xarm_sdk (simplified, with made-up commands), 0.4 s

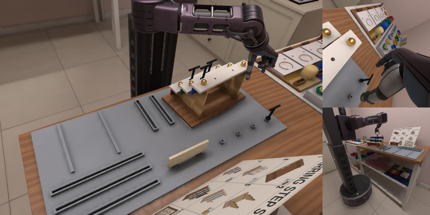R 553 -4 1002, 22 2 -97, -4 100 1, 42, tips 13 2 105, 13 77 106, 5 37 63, -9 33 56, -18 33 49. Base. Camera 865 -580 1399, -57 40 -72, 51 86 8
arm.set_servo_cartesian([552.7, -4.4, 1002.3, 179.6, 12.8, -177.9])
arm.set_gripper_position(447)
arm.move_thumb(12.8, 1.9, 104.6)
arm.move_index(12.6, 77.0, 105.6)
arm.move_middle(5.0, 36.8, 62.5)
arm.move_ring(-8.8, 33.3, 55.9)
arm.move_little(-17.7, 33.3, 49.5)
base.move(0.0, 0.0, 0.0)

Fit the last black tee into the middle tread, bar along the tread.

arm.set_servo_cartesian([611.3, 50.6, 947.4, 179.0, 16.6, -180.5])
arm.move_thumb(12.8, 2.0, 104.6)
arm.move_index(13.3, 77.9, 105.6)
arm.move_middle(5.1, 37.2, 63.0)
arm.move_ring(-8.9, 33.3, 55.5)
arm.move_little(-18.2, 33.4, 48.9)
base.move(-0.2, 0.0, 0.0)
